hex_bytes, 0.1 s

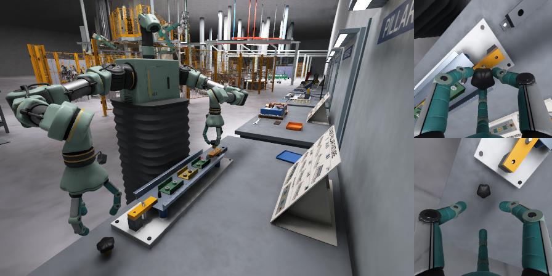R -279 348 404, 0 100 0, 88 0 -47, 69, tips 0 -43 147, 37 21 147, -37 22 146. L 41 361 972, 0 100 0, 62 0 79, 37, tips 0 27 147, 23 -14 147, -22 -13 146. Base. Camera 492, 0 33 94, 100 -1 0

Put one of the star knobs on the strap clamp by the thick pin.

80080080080080080083F8008008008008008008008008007FF80881B800800800D7D800800800800800800800800800800800800
